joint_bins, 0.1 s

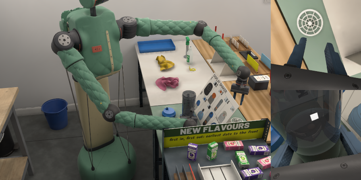R joints 41 -10 -54 55 -84 92 -93, 625 375 831, -74 58 -35, 62 78 0, 79. L joints 76 70 -93 80 -82 64 -53, 796 653 929, 12 -19 -97, -86 -50 -1, 36. Torso joints 794. Base. Camera 1849 -756 2074, -73 43 -53, 53 85 -4

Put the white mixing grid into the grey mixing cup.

128 128 128 128 128 128 128 170 122 125 130 123 134 120 130 84 128 128 128 128
